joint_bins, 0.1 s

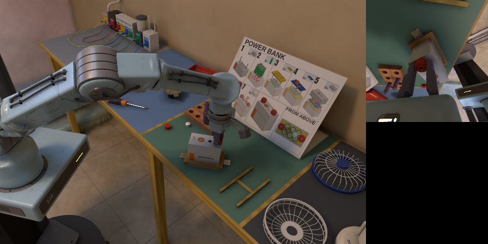R joints 2 54 39 73 -55 76 -144, 655 193 103, 0 0 -100, -31 -95 0, 21. Torso joints 500. Base. Camera 706 -487 725, -18 76 -63, 97 23 0

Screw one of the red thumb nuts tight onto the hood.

125 126 121 130 135 124 166 55 128 128 128 128
